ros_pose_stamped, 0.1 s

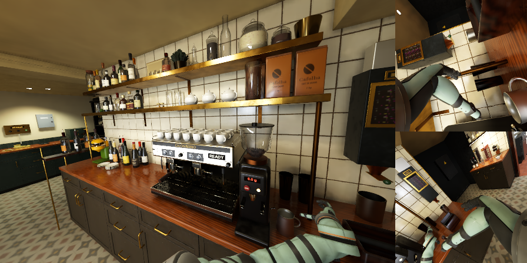R 371 -89 471, 27 93 -24, 93 -32 -19, 81, tips 13 -10 103, 18 89 104, 3 90 105. L 637 452 200, 17 90 -40, -95 5 -30, 81, tips 13 10 103, 18 -89 104, 3 -90 105. Camera 47 89 637, 26 95 -15, 96 -27 -5
right_pose: {position: {x: 0.3713, y: -0.0894, z: 0.4712}, orientation: {x: -0.674, y: -0.408, z: -0.453, w: 0.416}}
right_gripper: {position: 0.0806}
right_thumb: {thumb_x: 0.0126, thumb_y: -0.0103, thumb_z: 0.1033}
right_index: {index_x: 0.0178, index_y: 0.0890, index_z: 0.1043}
right_middle: {middle_x: 0.0034, middle_y: 0.0896, middle_z: 0.1053}
left_pose: {position: {x: 0.6369, y: 0.4519, z: 0.2000}, orientation: {x: -0.633, y: 0.547, z: 0.273, w: 0.475}}
left_gripper: {position: 0.0806}
left_thumb: {thumb_x: 0.0127, thumb_y: 0.0103, thumb_z: 0.1033}
left_index: {index_x: 0.0178, index_y: -0.0890, index_z: 0.1043}
left_middle: {middle_x: 0.0034, middle_y: -0.0895, middle_z: 0.1052}

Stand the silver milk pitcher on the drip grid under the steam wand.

right_pose: {position: {x: 0.3713, y: -0.0893, z: 0.4712}, orientation: {x: -0.674, y: -0.409, z: -0.453, w: 0.416}}
left_pose: {position: {x: 0.6397, y: 0.4724, z: 0.1695}, orientation: {x: -0.700, y: 0.555, z: 0.289, w: 0.345}}
left_thumb: {thumb_x: 0.0127, thumb_y: 0.0102, thumb_z: 0.1033}
left_middle: {middle_x: 0.0034, middle_y: -0.0894, middle_z: 0.1053}
